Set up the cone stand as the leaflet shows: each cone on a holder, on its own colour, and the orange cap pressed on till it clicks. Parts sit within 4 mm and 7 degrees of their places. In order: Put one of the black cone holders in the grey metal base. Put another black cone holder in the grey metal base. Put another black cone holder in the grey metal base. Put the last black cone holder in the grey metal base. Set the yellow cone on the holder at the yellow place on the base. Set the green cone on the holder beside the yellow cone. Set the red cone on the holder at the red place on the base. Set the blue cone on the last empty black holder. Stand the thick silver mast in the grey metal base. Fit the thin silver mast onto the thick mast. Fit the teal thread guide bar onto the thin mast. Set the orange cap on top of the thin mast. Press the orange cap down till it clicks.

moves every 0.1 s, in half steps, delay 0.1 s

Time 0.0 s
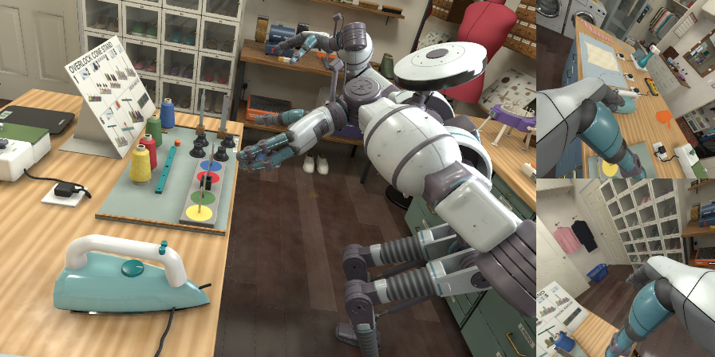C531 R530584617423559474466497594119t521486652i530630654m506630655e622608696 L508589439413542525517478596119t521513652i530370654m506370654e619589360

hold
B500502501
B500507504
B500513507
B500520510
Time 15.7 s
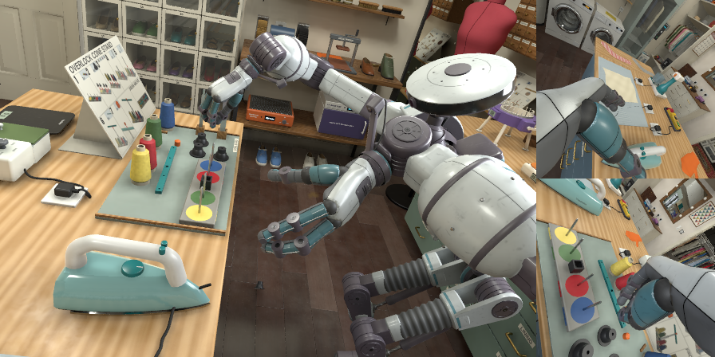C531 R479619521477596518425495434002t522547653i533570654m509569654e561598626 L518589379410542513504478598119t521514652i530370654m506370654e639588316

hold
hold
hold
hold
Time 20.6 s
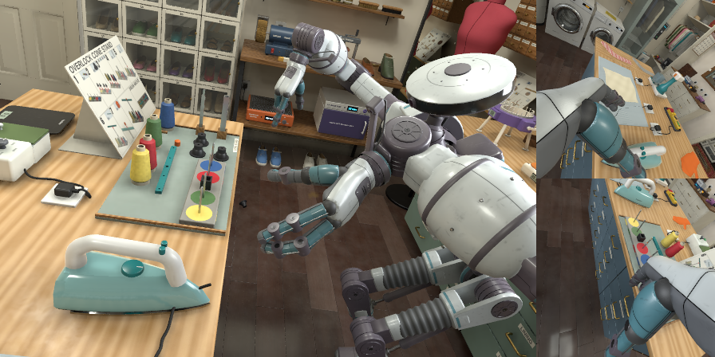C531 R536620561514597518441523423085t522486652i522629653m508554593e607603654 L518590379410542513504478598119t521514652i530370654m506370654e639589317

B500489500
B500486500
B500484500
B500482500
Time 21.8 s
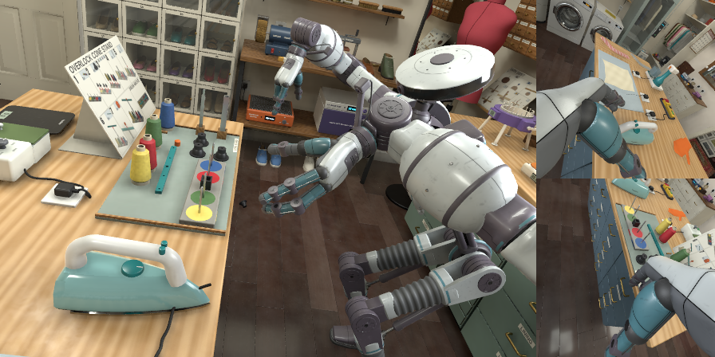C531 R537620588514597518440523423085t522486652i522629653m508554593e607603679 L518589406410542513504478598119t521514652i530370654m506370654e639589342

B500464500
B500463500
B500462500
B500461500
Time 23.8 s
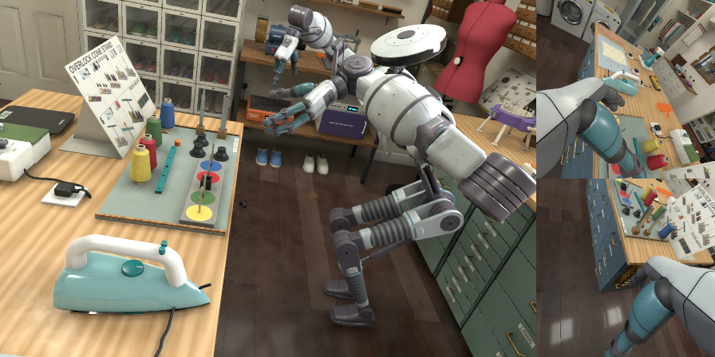C531 R537620670514597518440523423085t522486652i522629653m508554593e608603761 L518589488410542513504478598119t521514652i530370654m506370654e638588424

B500471500
B500473499
B500475499
B500478500
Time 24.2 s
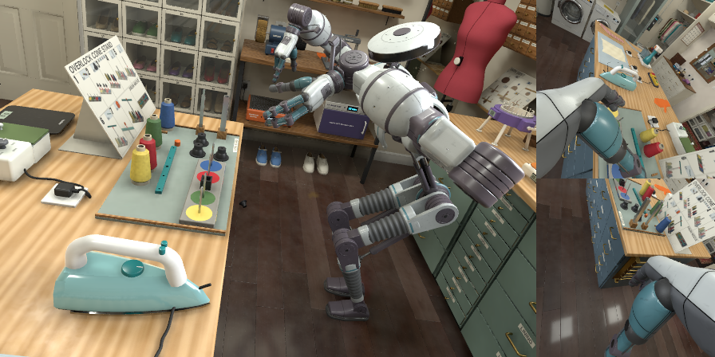C531 R537620682514597518440523423085t522486652i522629653m508554593e608603774 L518589501410542513504478598119t521514652i530370654m506370654e638588436

B500480500
B500482500
B500484500
B500487500
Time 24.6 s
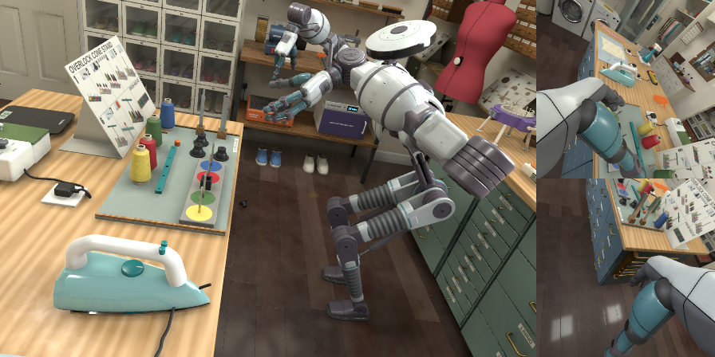C531 R537620691514597518440523423085t522486652i522629653m508554593e608603783 L518589509410542513504478598119t521514652i530370654m506370654e638588445

B500490500
B500493500
B500495500
hold
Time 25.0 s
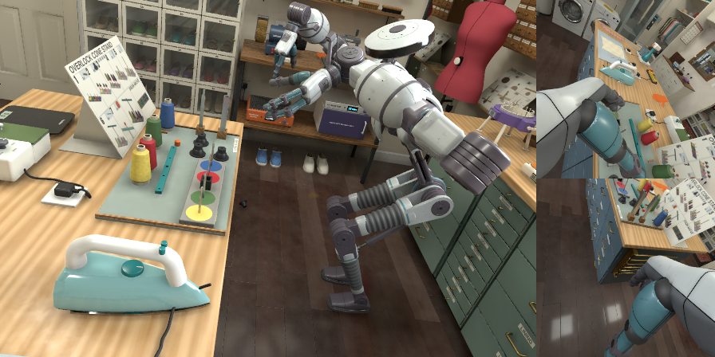C531 R537620695514597518440523423085t522486652i522629653m508554593e608603787 L518589513410542513504478598119t521514652i530370654m506370654e638588450

hold
hold
hold
hold
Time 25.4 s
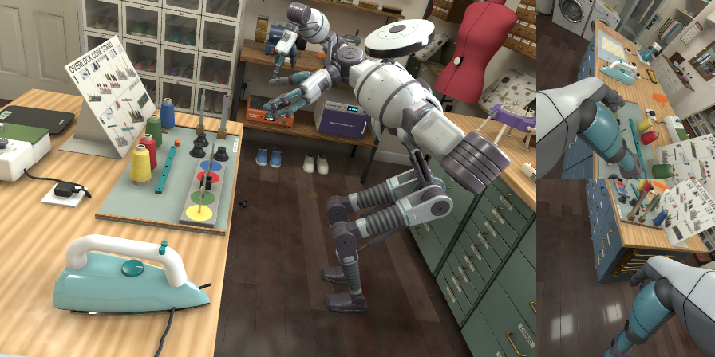C531 R537620695514597518440523423085t522486652i522629653m508554593e608603788 L518589513410542513504478598119t521514652i530370654m506370654e638588450

R500502500
R500506500e494514499 L500498500
R500510500e490526498
R500514500e487534499 Le499504502
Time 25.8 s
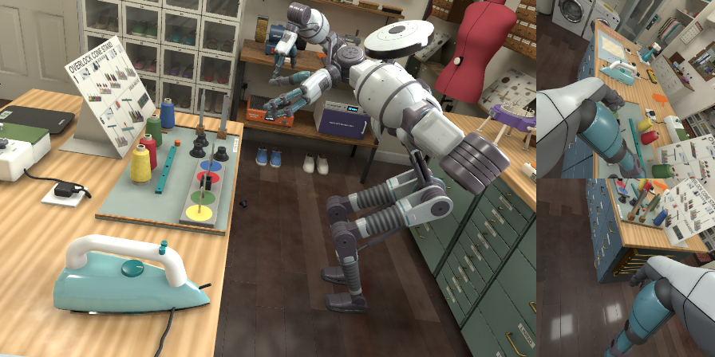C531 R537621695514597518440523423085t522486652i522629653m508554593e608604788 L518589513410542513504478598119t521514652i530370654m506370654e638589450

R497516501e490532498 Le500500500
R499524502e492534499 Le499504502
R500530500e489542500 L502502501e498514504
R500530500e487546499 Le500514504
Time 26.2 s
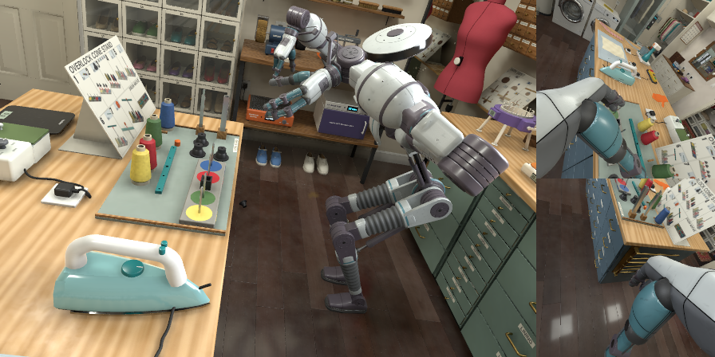C531 R537625695514597518440523423085t522486652i522629653m508554593e606611787 L518589513410542513504478598119t521514652i530370654m506370654e638590451

R498532499e487548499 Le498516504
R500536500e487550499 Le498518504
R500538500e486554498 Le498518505
R500542500e487556499 L500498500e498520505
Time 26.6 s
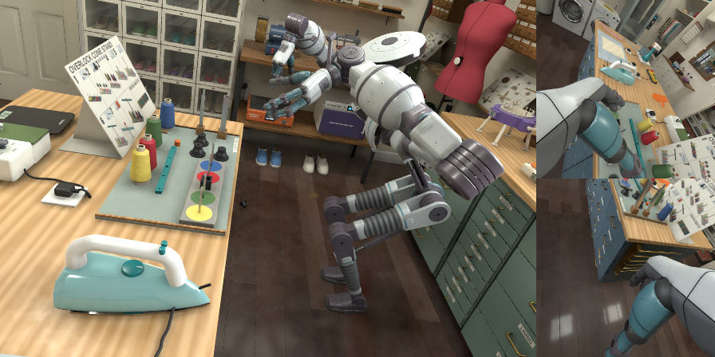C531 R537632695514597518440523423085t522486652i522629653m508554593e603621787 L518589513410543513504478598119t521514652i530370654m506370654e638594451

R500544500e487556499 Le498520505
R500544500e487556499 Le498520505
R500544500e489554500 Le499520506
R500546500e487556499 Le499522508
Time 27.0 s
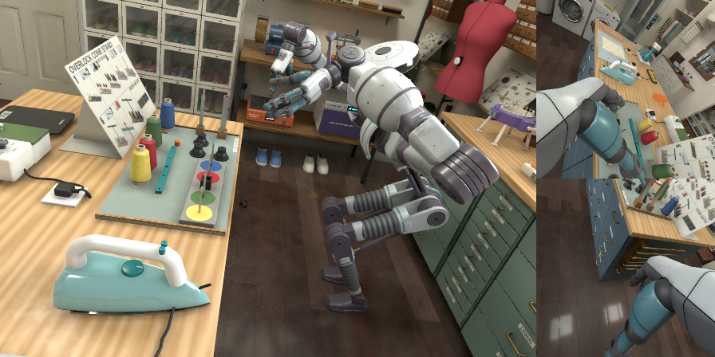C531 R537641695514597518440523423085t522486652i522629653m508554593e601633787 L518589513410542513504478598119t521514652i530370654m506370654e637598453

R499548502e485562500 Le497524507
R497542501e483558499 Le497524507
R500540500e483554499 Le497524507
R501542498e483558499 Le496524509
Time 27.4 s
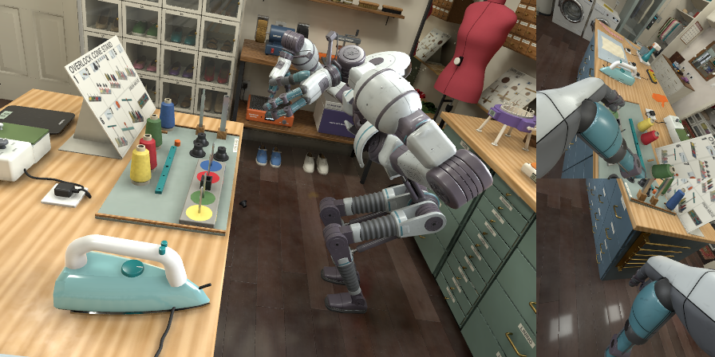C531 R536651695514597518440523423085t522486652i522629653m508554593e598646787 L518589513410543513504478598119t521514652i530370654m506370654e637603454

R501542498e483560499 Le496526509
R500542500e481558498 Le496526509
R500540500e481558498 Le496526509
R500536500e479556497 L498500499e496524509
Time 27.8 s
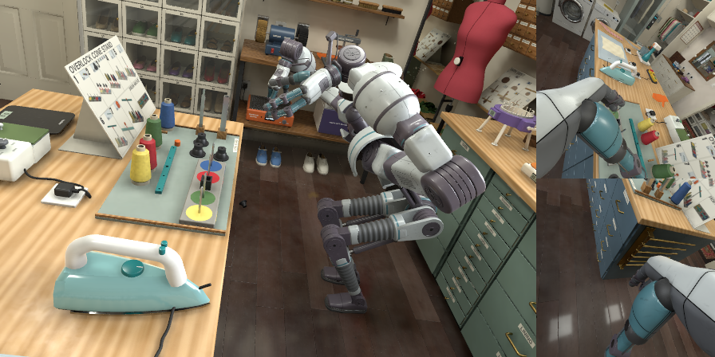C531 R537660695514597518440523423085t522486652i522629653m508554593e595658787 L518589513411543513504478598119t521514652i530370654m506370654e636608456

R502534501e479554497 Le496524509
R502532501e482550496 Le496522509
R500528500e486542498 Le497518507
R500524500e488534497 Le498514505
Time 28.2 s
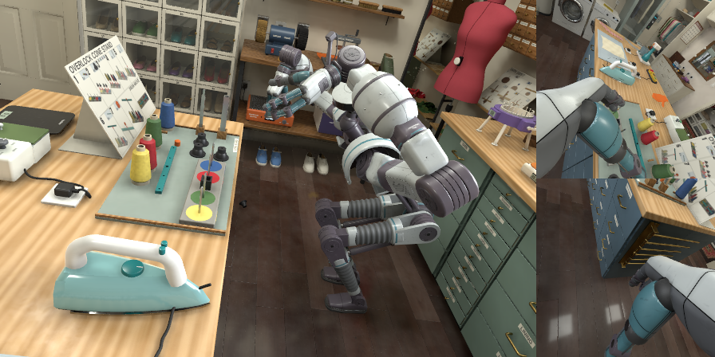C531 R537667695514597518440523423085t522486652i522629653m508554593e591669787 L518589513410543513504478598119t521514652i530370654m506370654e635613458

R502522501e490530498 Le498512504
R500518500e492526499 Le498510504
R500514500e494522499 L498504499
R500510500e491518496
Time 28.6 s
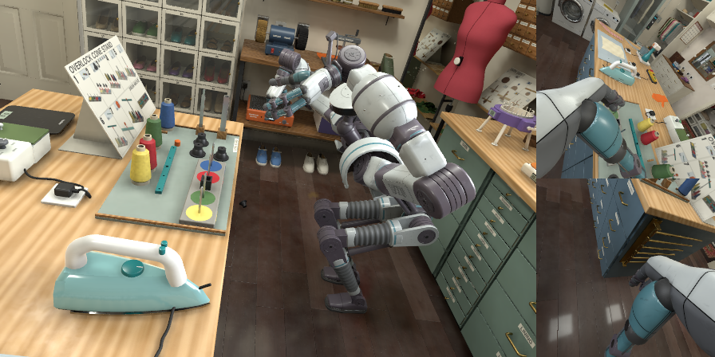C531 R537671695514597518440523423085t522486652i522629653m508554593e589676786 L518589513410542513504478598119t521514652i530370654m506370654e634615460

Re493514497
hold
hold
hold
hold
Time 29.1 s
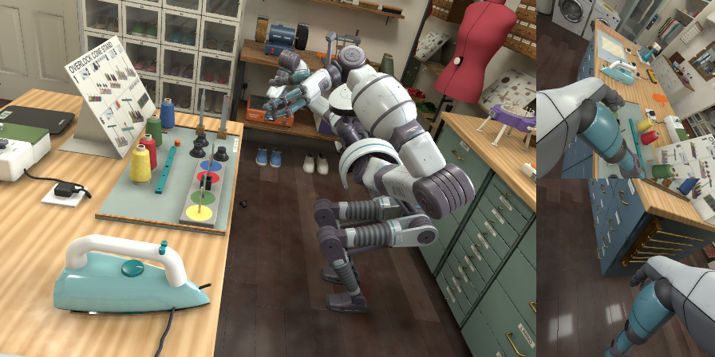C531 R537672695514597518440523423085t522486652i522629653m508554593e588678786 L518589513410542513504478598119t521514652i530370654m506370654e634616460

L500500500
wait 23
R494516513501500503500t500507502i500498501
R488536527502502505500t500511502i500495502
R481556546505504509500t500513501i500492501
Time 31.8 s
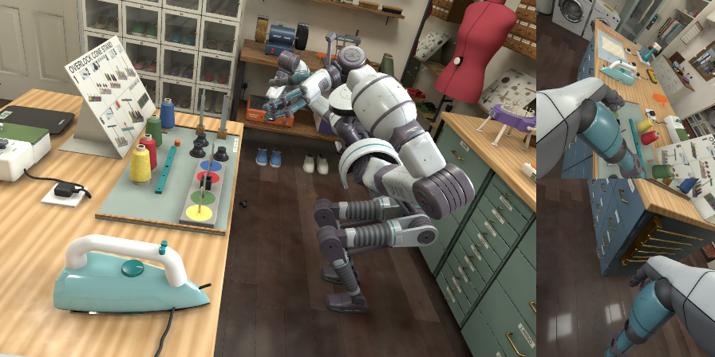C531 R536674697513597519440523424081t522490653i522628653m508554593e590678786 L518590513410542513504478598119t521514652i530370654m506370654e634616460

R476570559507504514500t500512500i500490501
R473576565507502514500t499509500i499491500
R472580567507502514500t499509500i499493499
R470582568508504517500t500510500i500493499e625396510
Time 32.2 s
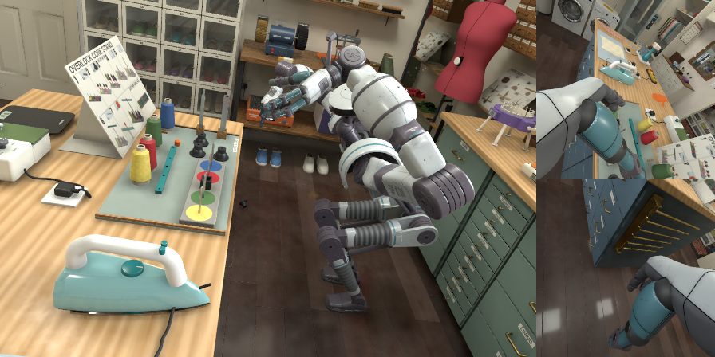C531 R531689709506597523436522426059t521504654i521614655m508554593e612671793 L518589513410542513504478598119t521514652i530370654m506370654e634616460

R469582569508504517500t500511500i500492500e603402500
R471580570508504517500t500510500i500491500
R472584568508504517500t500509500i500490500
R473586565507502518500t500508500i500490500
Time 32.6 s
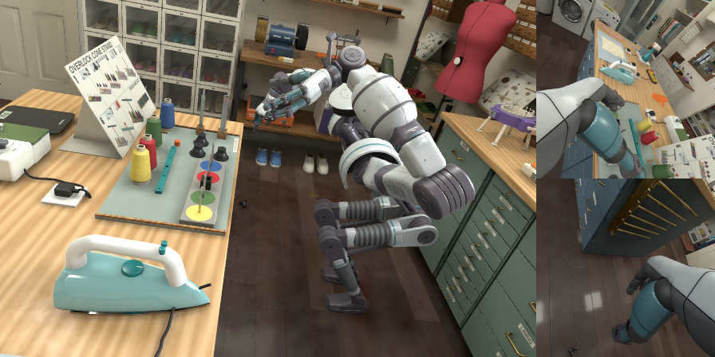C531 R524706724497596529432520429042t521517654i521604655m508554593e632653793 L518589513410542513504478598119t521514652i530370654m506370654e634616460

R476586564508502517500t500506500i501490500
R479588563506504516500t500502500i500495500
R479592561506504516500t500502500i500495500
R485594559508504517500t500503499i500495499m500500499e505500498
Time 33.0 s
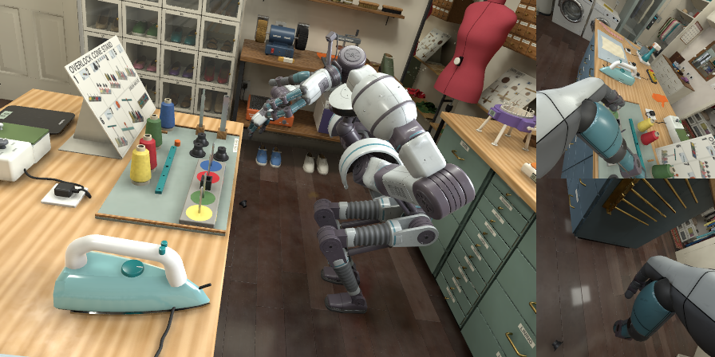C531 R519724738488593534428515432030t521523654i522594655m508554593e639645791 L518589513410542513504478598119t521514652i530370654m506370654e634616460

R486596555508504517500t500500499i500498500m500500501
R490598552508502517500t500501500m500500501
R493600550509502515500t500499500
R497604545509504515500
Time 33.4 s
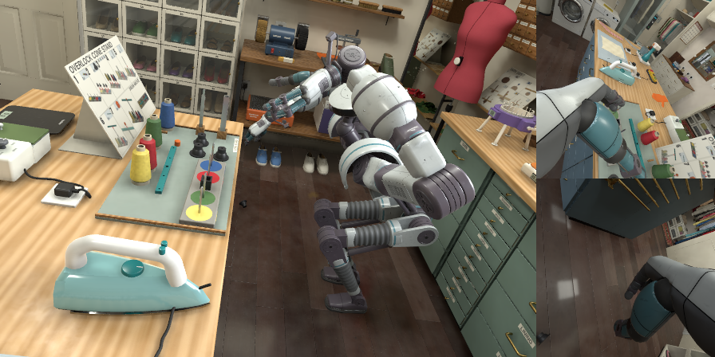C531 R516744750479589540425512435028t521525653i522592655m508554593e639646791 L518589513410542513504478598119t521514652i530370654m506370654e634616460

R498604543509504515500i500499500
R504604541509504515500
R504606539508504517500
R508606536508504517500
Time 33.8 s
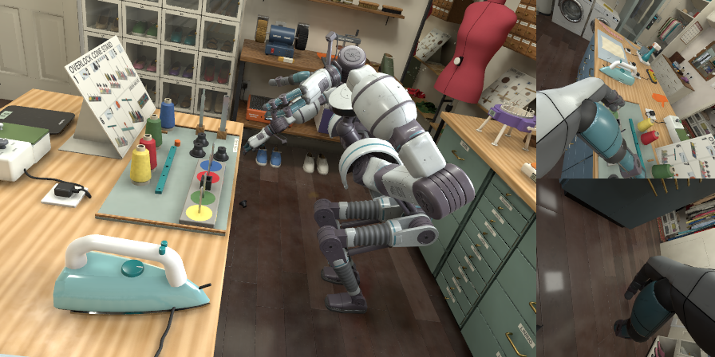C531 R516766760471584546422508438028t521524653i522592655m508554593e636653793 L518589513410542513504478598119t521514652i530370654m506370654e634616460

R508604530507502514500
R511602529507502514500
R514604528509504515500
R515606526509504515500
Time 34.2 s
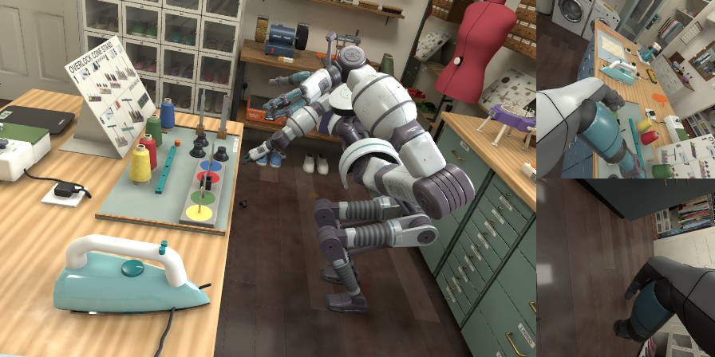C531 R518787767464578551420503440028t521524653i522592655m508554593e632663794 L518589513410542513504478598119t521514652i530370654m506370654e634616460

R515608526509504515500
R516608527507504514500
R516608527507504514500
R515608524509504515500e448574488
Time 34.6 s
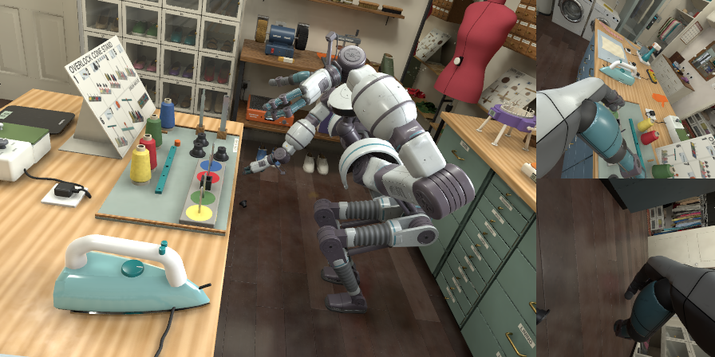C531 R521810773458572556419498442028t521524653i522592655m508554593e624676793 L518589513410542513504478598119t521514652i530370654m506370654e634616460

R513610521510502513500
R506610516507502510500
R510612513
R506610507502502501500
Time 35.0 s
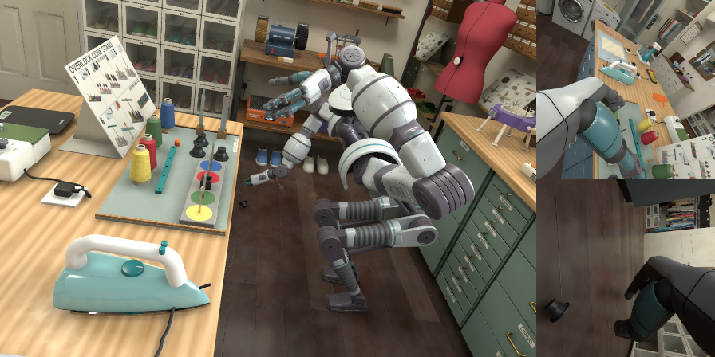C531 R523833778454565560418494443028t521524653i522592655m508554593e613693790 L518589513410542513504478598119t521514652i530370654m506370654e634616460

R503606503e458584466
R501596498e461576465
R498578499
R501558498
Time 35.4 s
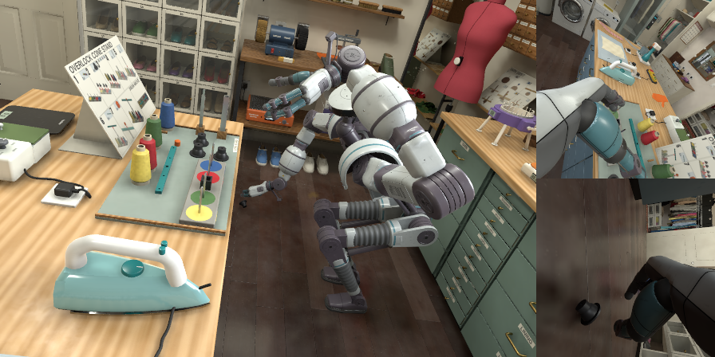C531 R523854778453565560418494443028t521524653i522592655m508554593e605710783 L518589513410542513504478598119t521514652i530370654m506370654e634616460

R502538501
R500518500
hold
hold
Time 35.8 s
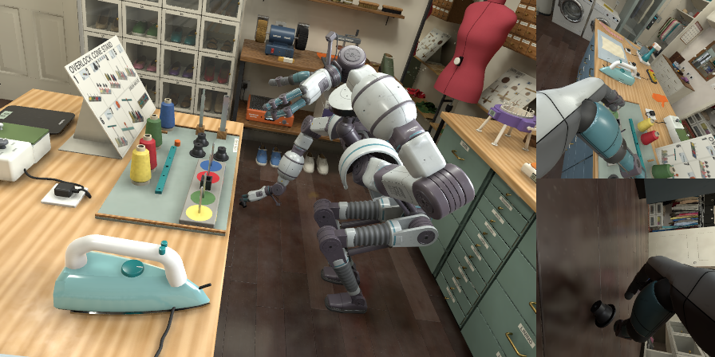C531 R523861778454565561418494443028t521524653i522592655m508554593e602718779 L518589513410542513504478598119t521514652i530370654m506370654e634616460

hold
R496514505
R492526508
R490534507500502500500
R490534507
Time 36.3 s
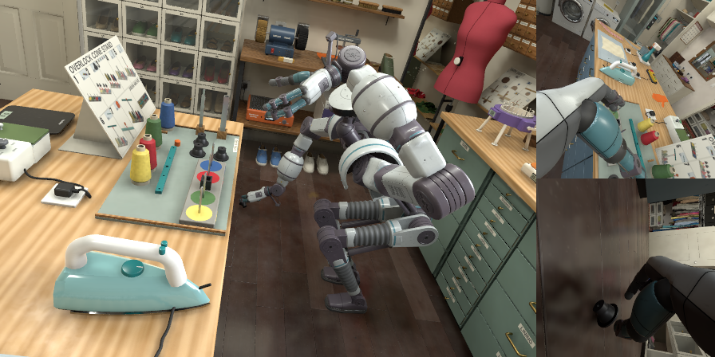C531 R523864779454565561418494444028t521524653i522592655m508554593e602720778 L518589513410542513504478598119t521514652i530370654m506370654e634616460

R491526505
R494516504
R497508503e490506493
hold
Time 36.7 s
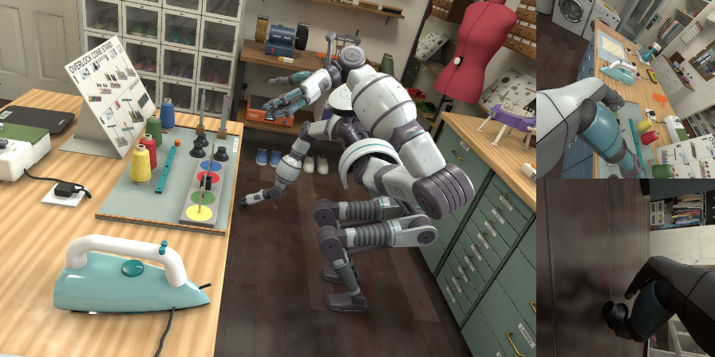C531 R521869780454565561417494444028t521524653i522592655m508554593e600725775 L518589513410542513504478598119t521514652i530370654m506370654e634616460

hold
hold
R501502503500494500500
R502506505500486500500t500501501i500497500
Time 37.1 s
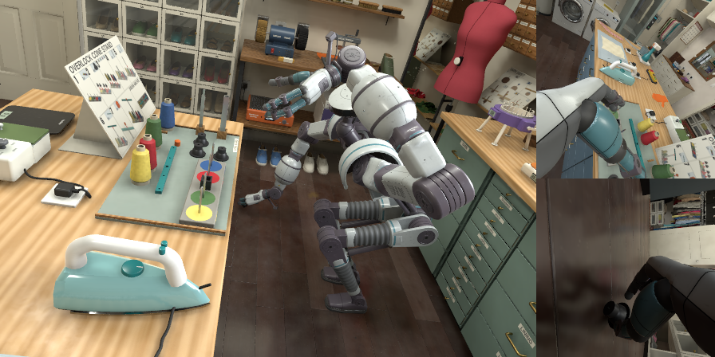C531 R521870781454565561417494444028t521524653i522592655m508554593e599726774 L518589513410542513504478598119t521514652i530370654m506370654e634616460

R504516506500484500500t500504500i501494500
R503526503500488500500t500505500i501494500
R502530501500494500500t500505500i501494500
R500526500t500504500i500494500
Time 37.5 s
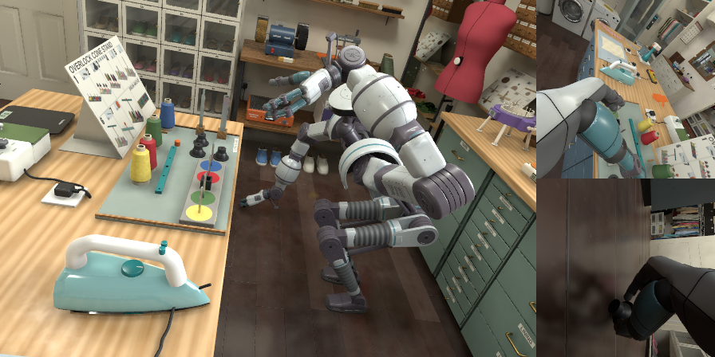C531 R521873781449565557423494437023t521527653i523587655m508554593e598728773 L518589513410542513504478598119t521514652i530370654m506370654e634616460

R500514500t500504500i500494500
R502504501t500504500i501494500
R500502500t501500500i500498500
Rt501507499i501492498m500500498
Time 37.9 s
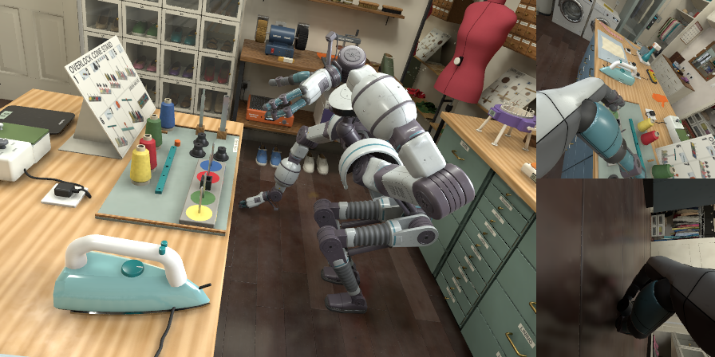C531 R521876781448565556423494436016t520531653i523581656m508554593e598731771 L518589513410542513504478598119t521514652i530370654m506370654e634616460

Rt502514496i502485495m500499496
Rt503519495i503481494
R500502500t502516496i502485496m500500496
Rt502510498i501492498m500500496
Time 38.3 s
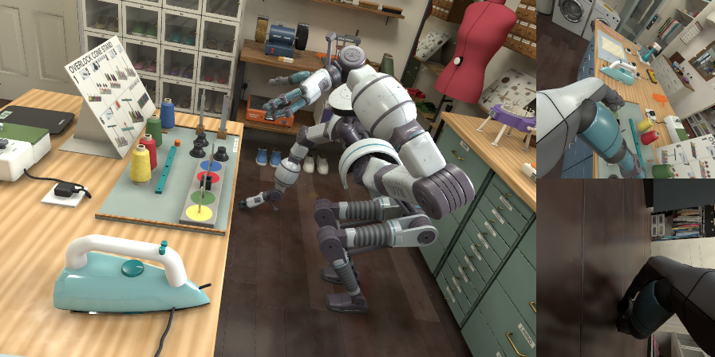C531 R521876782449565556423494436014t520532653i523579655m509554590e598731770 L518589513410542513504478598119t521514652i530370654m506370654e634616460

Rt503509498i501493498m500500496
Rt503508498i501493498m500500496
R500498500m500500496
R501482498t503508499m500500496
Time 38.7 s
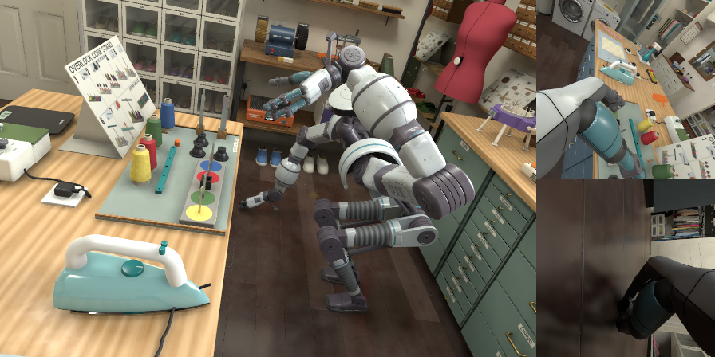C531 R521876781448565556423494436015t520532653i523580655m509554585e598731770 L518589513410542513504478598119t521514652i530370654m506370654e634616460

R500462500t502508499m500500496
R498448499m500501497
R496442494497500501500m500501498e508446532
R492430483490502498500m500502498e512432538
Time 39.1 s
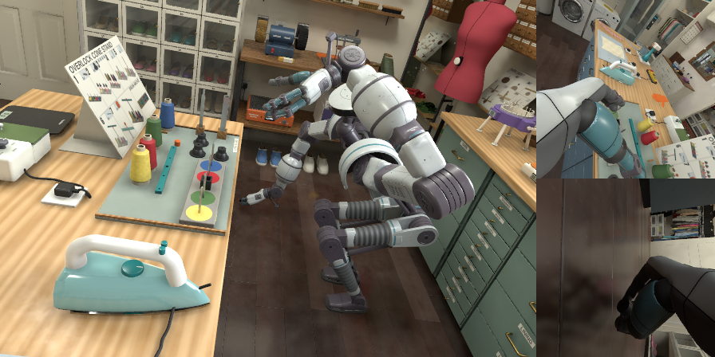C531 R521868781449565556423494436015t521531653i523580655m509555580e600725775 L518589513410542513504478598119t521514652i530370654m506370654e634616460

R489414475481504494500t501509498i501492498e515418544
R486402467475506491500t501511498i502490498
R486396463474508490500t501513497i502488497
R484392462474508490500t501515497i502486496
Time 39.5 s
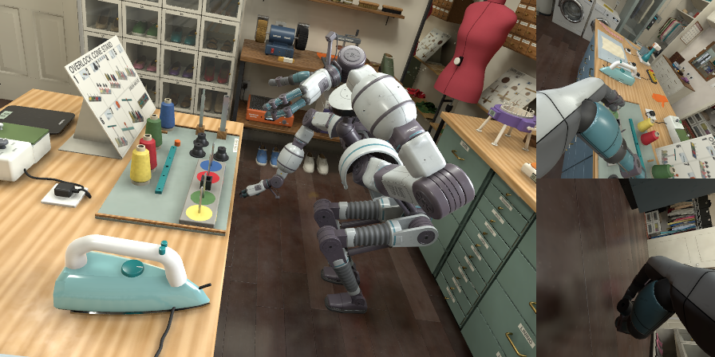C531 R519850775454574549420489440016t521532653i524580655m509556578e603709783 L518589513410542513504478598119t521514652i530370654m506370654e634616460

R482392461474506490500t501516496i502484495
R483392460474506490500t502518495i502483494
R485394460472508490500
R485394460472508490500i503483495
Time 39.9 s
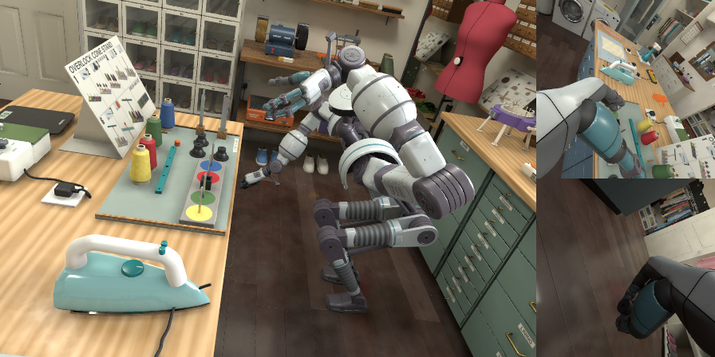C531 R516828766462585537416485447015t520532653i523579654m509556578e612692790 L518589513410542513504478598119t521514652i530370654m506370654e634616460

R482394461474506490500
R485394460474506490500
R484394462474508490500
R486402463474508490500t501508499i501492498
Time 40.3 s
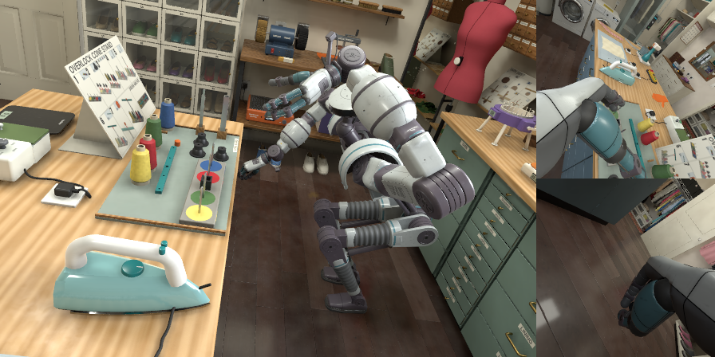C531 R514806757470593522412482455000t522546649i526565651m509556578e621678793 L518589513410542513504478598119t521514652i530370654m506370654e634616460

R488410464475506491500
R491430472481504494500t499490504i498511504m500498515
R495464487t499493503i498507504
Rt499498502
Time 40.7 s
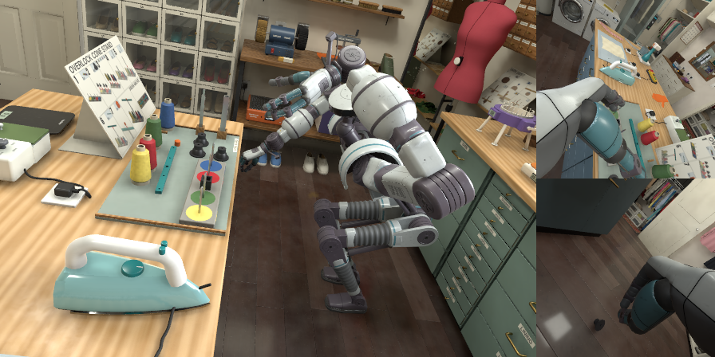C531 R512789749475596509410480462000t522544652i525569653m509554586e627670794 L518589513410542513504478598119t521514652i530370654m506370654e634616460

Rt500503501i500499501
Rt500504501
Rt500506499i501492498m500500498
Rt501513496i502486495m500499496
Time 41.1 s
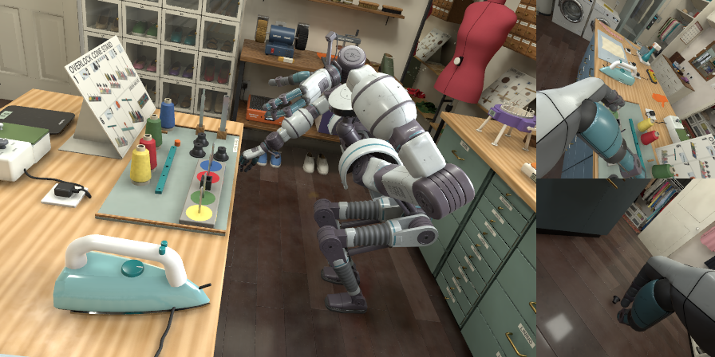C531 R512789750475596508410480462000t522545653i524570655m509554593e627670794 L518589513410542513504478598119t521514652i530370654m506370654e634616460

R500500500t500501500i500502500m499500500
Rt500498501m500500502
Rt500497501
hold
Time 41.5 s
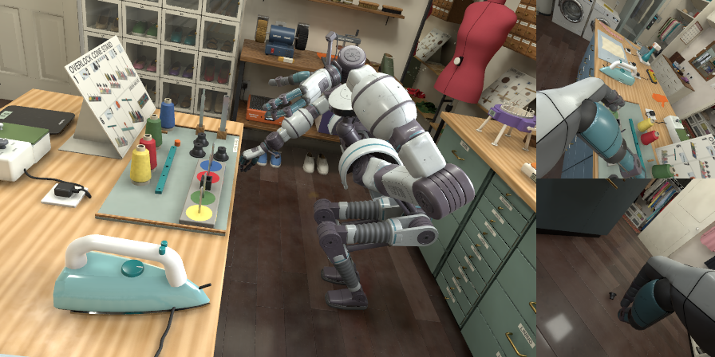C531 R512789749475596508410480462000t522547653i525570654m508554593e627670794 L518589513410542513504478598119t521514652i530370654m506370654e634616460

hold
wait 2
B506497498
B516491495
B527484492
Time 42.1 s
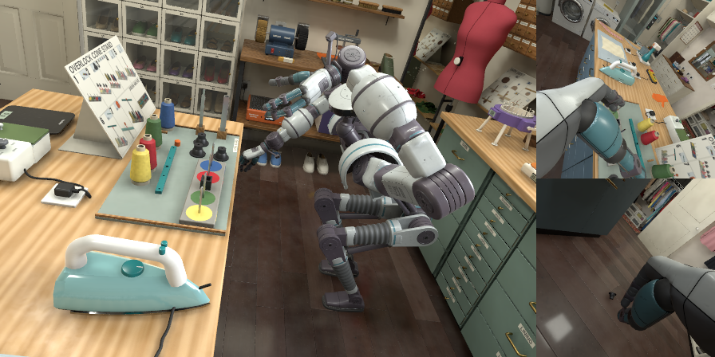C531 R511789750475596508410480462000t522546653i524571655m509554593e627670794 L518589513410542513504478597119t521514652i530370654m506370654e633616460

B537478489
B545474487
B551470485
B555468484
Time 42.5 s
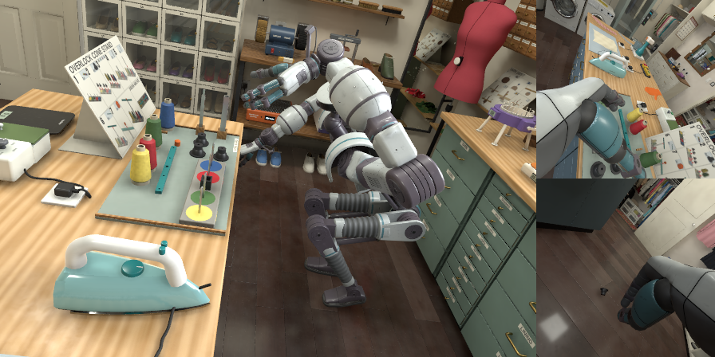C531 R501789763475596509409480465000t522546653i524571655m509554593e618669804 L500589527411542516507478597119t521514652i530370654m506370654e614616470

B557466483
B556467483
B552469484
B546473486
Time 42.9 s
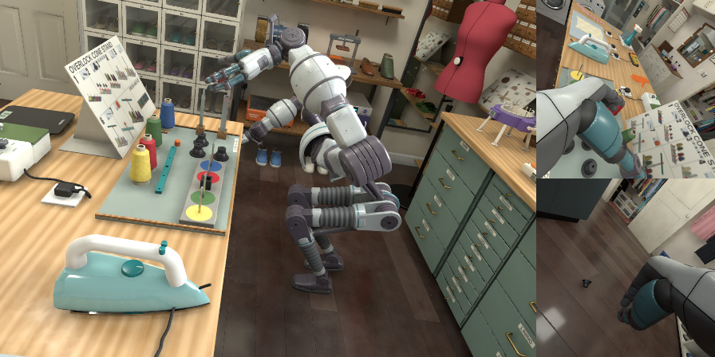C531 R485789786476597510407480470000t522546653i524571655m509554593e604669820 L471590550412543520512478597119t521514652i530370654m506370654e584616487

B538478489
B529483491
B519489494
hold
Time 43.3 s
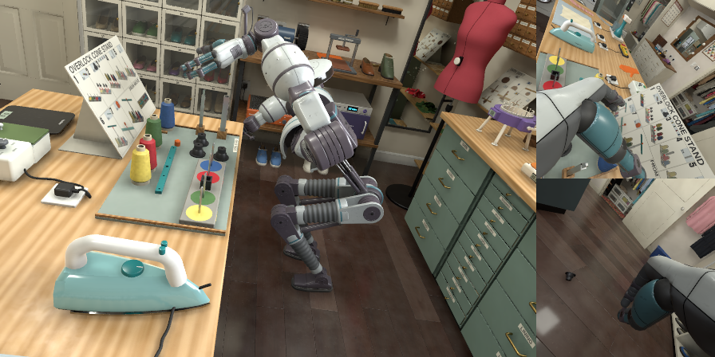C531 R474790802476597511406480473000t522546653i524571655m509554593e594670833 L452590567413543523515478596119t521514652i530370654m506370654e562616500

hold
hold
hold
hold
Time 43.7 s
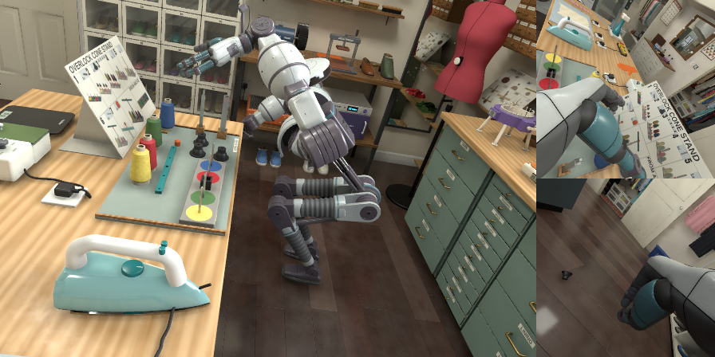C531 R473789804476596511406480473000t522546653i524571655m509554593e593669834 L451589568413542524516478596119t521514652i530370654m506370654e560616502

hold
hold
hold
hold
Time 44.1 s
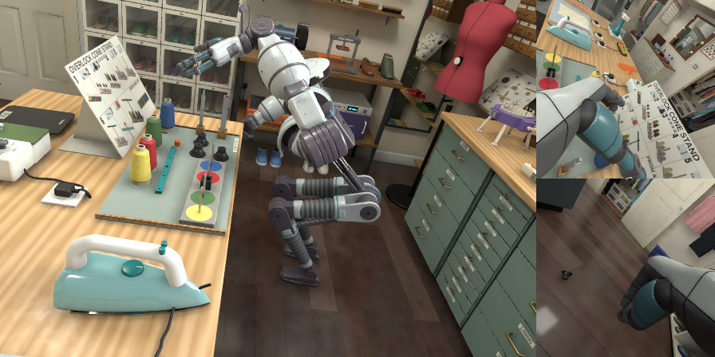C531 R473789804476596511406480473000t522546653i524571655m509554593e593670834 L451589569413542524516478596119t521514652i530370654m506370654e560616502

R492510492493506501500t500498500i500502500
R486522483487512501500t500494500i499506500
R475538472481516503500t500491500i499509500
R471548467477522503500t500489500i498511500
